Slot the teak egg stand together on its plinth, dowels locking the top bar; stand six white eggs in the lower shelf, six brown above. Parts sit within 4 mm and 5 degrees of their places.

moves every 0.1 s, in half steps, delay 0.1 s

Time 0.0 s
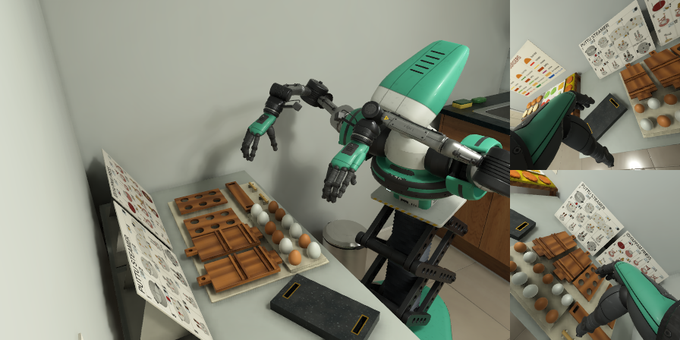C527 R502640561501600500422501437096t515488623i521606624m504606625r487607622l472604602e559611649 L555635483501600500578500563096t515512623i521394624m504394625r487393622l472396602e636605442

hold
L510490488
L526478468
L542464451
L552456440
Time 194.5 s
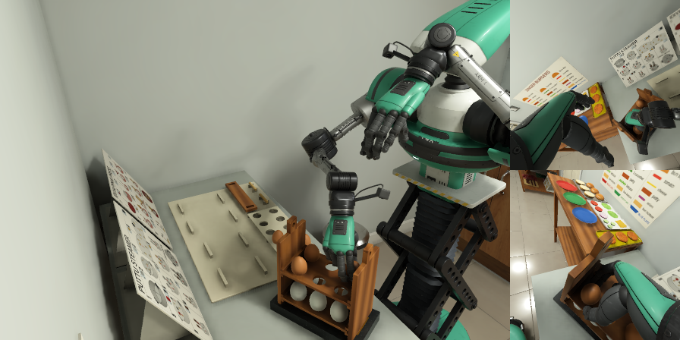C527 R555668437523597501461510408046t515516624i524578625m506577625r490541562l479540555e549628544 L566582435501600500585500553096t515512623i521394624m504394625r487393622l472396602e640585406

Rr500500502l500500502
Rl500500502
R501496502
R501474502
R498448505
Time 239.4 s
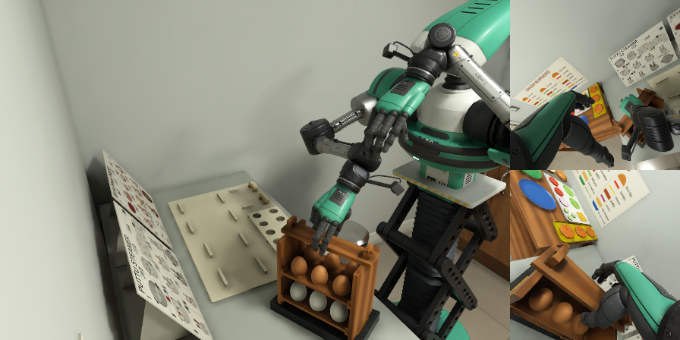C527 R539647440479597509439494421067t515505625i524587626m506587626r490539563l478539557e547616537 L566582435501600500585500553096t515512623i521394624m504394625r487393622l472396602e640585406

R500462500
R500470500r500501501
R500482500r500501501l500500501
Rr500501501
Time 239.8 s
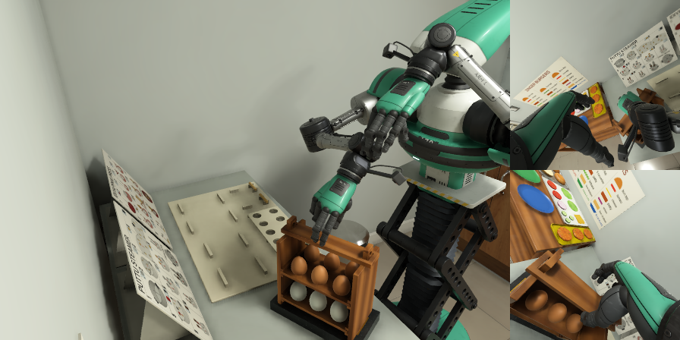C527 R539641440479597509439494421066t515506625i524587626m506587626r490540565l479539559e546614537 L566582435501600500585500553096t515512623i521394624m504394625r487393622l472396602e640585406

hold
Rr500500501
hold
Rt500498500i499503500m500495498
Rt500492500i496509500m499478490
Rt500486499i494514499m499464472
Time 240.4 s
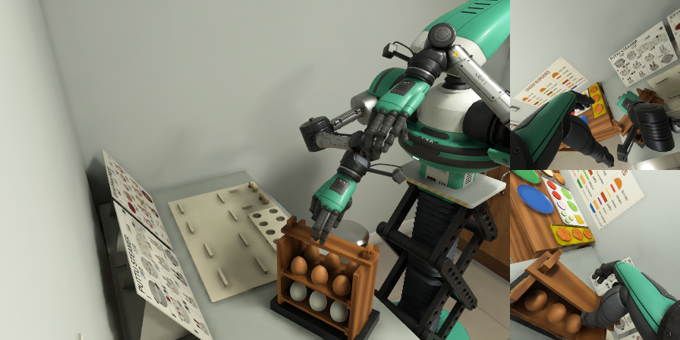C527 R539640440479597509439494421066t515504625i523591626m506578622r490540566l478539560e546614536 L566582435501600500585500553096t515512623i521394624m504394625r487393622l472396602e640585406

Rt500485498i494513498m500465460
Rt500489498i495509498m501480463
hold
Rt500498500
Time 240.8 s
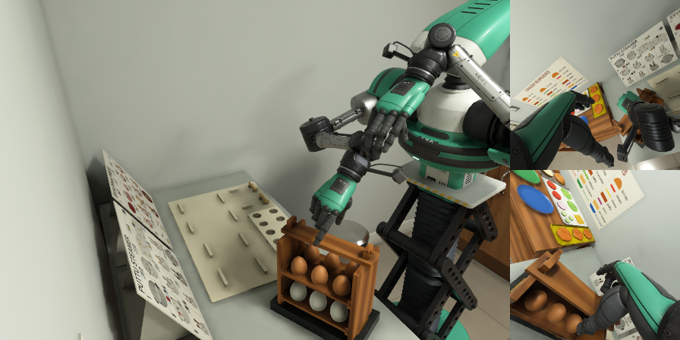C527 R539640440479597509439494421071t515488623i516606624m506543578r490540566l478539560e546614536 L566582435501600500585500553096t515512623i521394624m504394625r487393622l472396602e640585406

Rm500500497
hold
hold
R500474504
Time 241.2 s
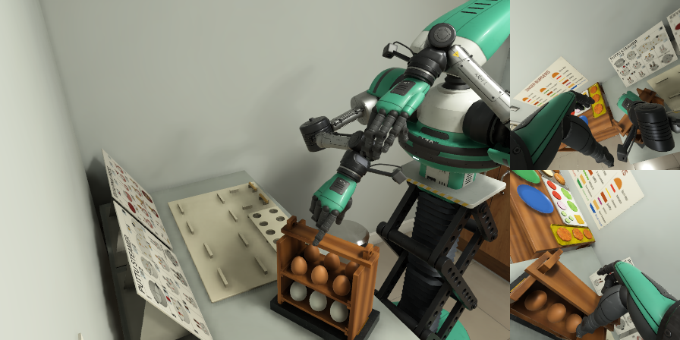C527 R539640440479597509439494421072t515488623i515606624m506543575r490540566l478539560e546614536 L566582435501600500585500553096t515512623i521394624m504394625r487393622l472396602e640585406

R499450512499502498500e491474505
R496450536499504498500
R492470563499506498500t500502501i500492502
R487492588498508496500t500508502i500487502
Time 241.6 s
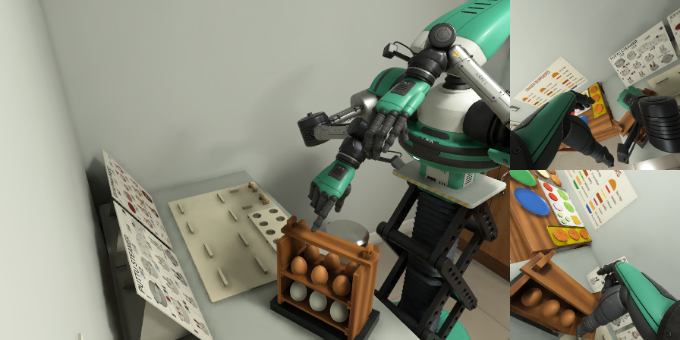C527 R538632445480598509437494422072t515488623i515605624m506543575r490540566l478539560e544610538 L566582435500600500585500553096t515512623i521394624m504394625r487393622l472396602e640585406

R483510603498508496500t500512501i500484497
R481522608498508496500t500513501i500488494
R481530607498508496500i500489487
R477534604498508496500i501489486e501512612
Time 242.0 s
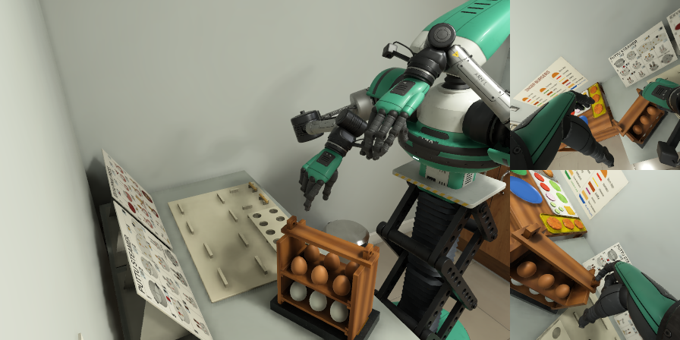C527 R535634466482598508433494426048t515502627i515586620m506543575r490540566l478539560e541614556 L566582435501600500585500553096t515512623i521394624m504394625r487393622l472396602e640585406

R476538602500510496500t500501497i501490489e508506613
R473542601500510496500t500505492i501491495e517502613
R472544600498510496500t501510485
R472544598498508496500t501510484i501495500
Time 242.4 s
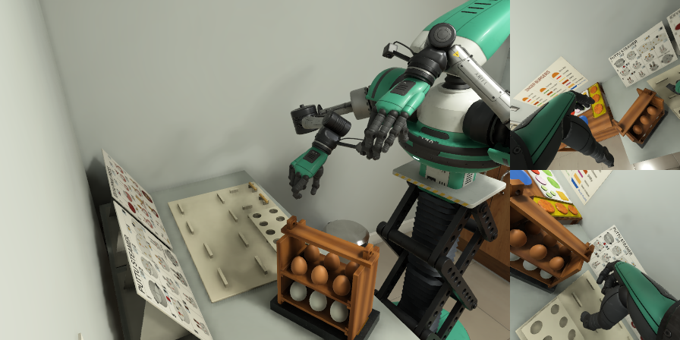C527 R529643487485599507428495431035t515508620i517572607m506543575r490540566l478539560e542616580 L566582435500600500585500553096t515512623i521394624m504394625r487393622l472396602e640585406

R471544596498508496500t501510489i501495500
R471544596498510496500t501509495
R472544598498510496500t501511498
R472544598498510496500t500501499i500498499m500500499
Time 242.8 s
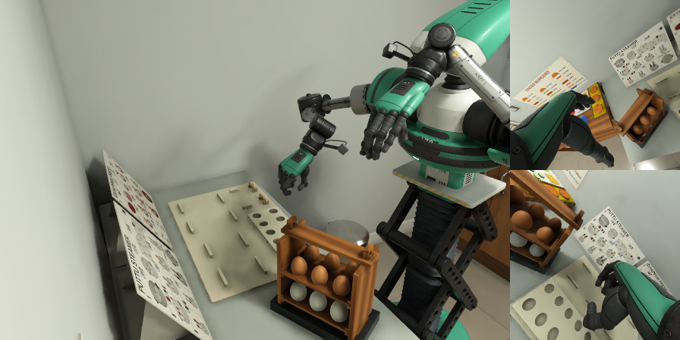C527 R523652507488599506423495436019t517521607i518567607m506543575r490540566l478539560e550613603 L566582435501600500585500553096t515512623i521394624m504394625r487393622l472396602e640585406

R472544598498510496500t500503498i501493497m500500497r500501498l500501498
R473542597497510495500t500501500i500500501m500501500r499500500l501500500
R473542597497510495500t500503501m500500501r500500501
R473542597498510496500t500500501i499501501r500500501l500500501
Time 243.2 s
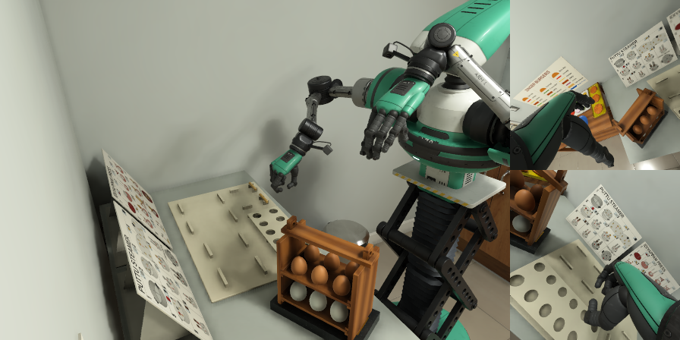C527 R516662530492600505418496442014t517526606i518565608m506544574r490540566l479539559e564597623 L566582435501600500585500553096t515512623i521394624m504394625r487393622l472396602e640585406

R476544598498510496500t500502500i499501500
R476542598498510496500
R477542600498508496500i500501500
R475544600498508496500e532468515
